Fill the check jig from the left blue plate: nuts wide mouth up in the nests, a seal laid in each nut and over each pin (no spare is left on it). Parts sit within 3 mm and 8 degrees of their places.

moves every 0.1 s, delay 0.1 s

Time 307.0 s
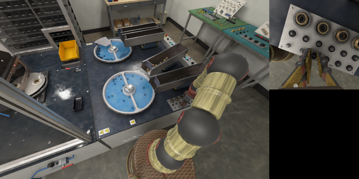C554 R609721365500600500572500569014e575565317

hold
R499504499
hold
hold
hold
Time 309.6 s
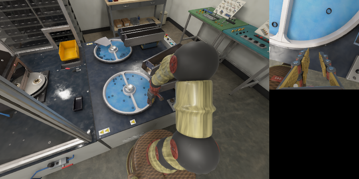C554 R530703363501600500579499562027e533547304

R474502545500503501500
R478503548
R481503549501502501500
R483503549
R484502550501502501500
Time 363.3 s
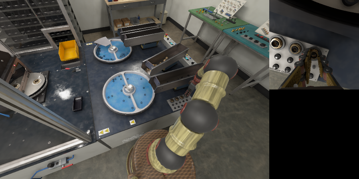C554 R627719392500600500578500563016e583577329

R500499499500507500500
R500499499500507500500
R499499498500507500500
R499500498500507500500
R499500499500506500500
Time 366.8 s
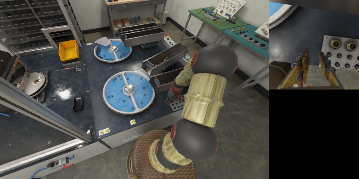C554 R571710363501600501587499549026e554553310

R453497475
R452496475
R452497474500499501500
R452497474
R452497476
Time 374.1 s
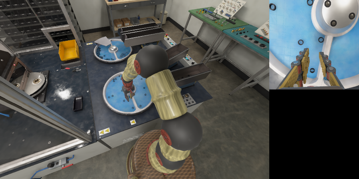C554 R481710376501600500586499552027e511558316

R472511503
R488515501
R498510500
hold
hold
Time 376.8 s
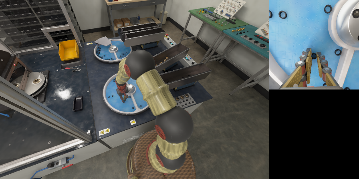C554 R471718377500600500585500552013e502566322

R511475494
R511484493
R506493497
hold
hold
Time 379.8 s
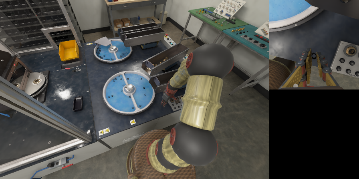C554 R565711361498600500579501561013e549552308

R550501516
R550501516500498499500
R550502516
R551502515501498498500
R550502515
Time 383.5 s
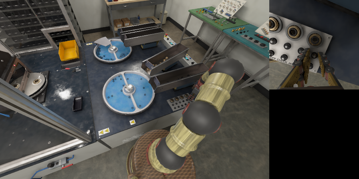C554 R634723382500600500574500567022e588578325

R485474487
R471484475
R464492469
R464497470
R470500474500500501500
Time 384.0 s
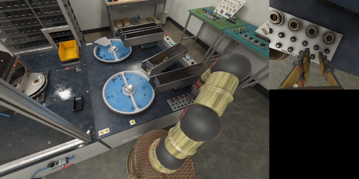C554 R623714374501600500574499567022e580566318

R479499482
R489499490
hold
hold
hold
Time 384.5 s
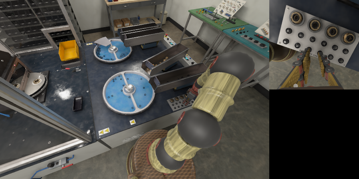C554 R614714366500600500574500567022e575562314

R499487500500505500540
R498474502500510500540
R497464504500513500540
R497459504500515500540
R498457505500517500540
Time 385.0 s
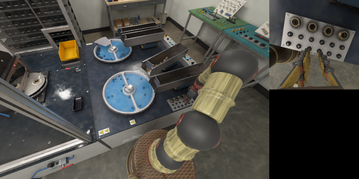C554 R613705367500600500582500557022e572557310

R498459505500516500540
R498467504499513500540
R499476502499510500540
R499486501500505501540
R499494499500501501540
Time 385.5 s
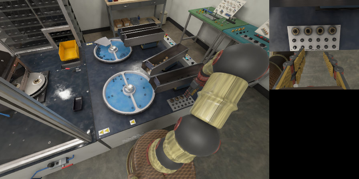C554 R612687370501600500594500534056e566549304

R500498499500500500540
R500499499500500500540
R499498499500500500540
R499498498500500500540
hold
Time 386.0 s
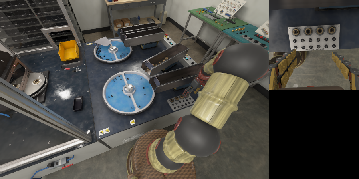C554 R612686370500600500595500532100e566549304

hold
hold
hold
hold
hold
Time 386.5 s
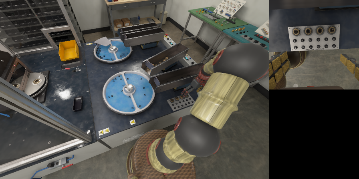C554 R612686370500600500595500533131e566549304

hold
hold
hold
hold
hold
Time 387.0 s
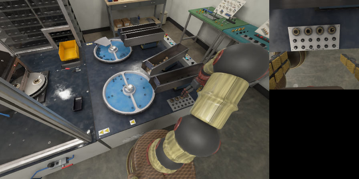C554 R612686370500600500595500533131e566549304

hold
hold
hold
hold
hold
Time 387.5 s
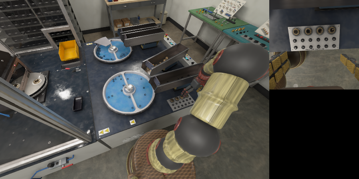C554 R612686370500600500595500533131e566549304

done
